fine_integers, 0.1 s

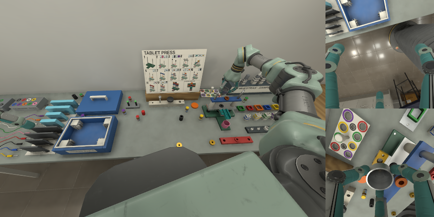R 503 -606 182, -1 0 -100, -96 27 1, 47, tips 0 -31 146, 27 16 146, -27 16 146. L 329 328 451, 0 0 -100, 0 -100 0, 142, tips 0 82 147, 71 -41 147, -71 -41 147. Base. Camera 97 -25 682, 59 -20 -78, -31 -95 0
50317,-60615,18201,18891,-25051,-82,4667,0,-3093,14593,2729,1564,14594,-2743,1573,14600,32858,32809,45122,-31402,-28,30,14210,0,8200,14657,7109,-4106,14653,-7109,-4104,14653,0,0,0

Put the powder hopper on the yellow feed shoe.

50254,-60829,18033,18935,-25003,-49,3181,0,-2360,14371,1738,1032,14249,-1708,1038,14256,32845,32842,45119,-31398,-28,27,14210,0,8202,14656,7109,-4106,14653,-7109,-4104,14653,-2,-11,-3
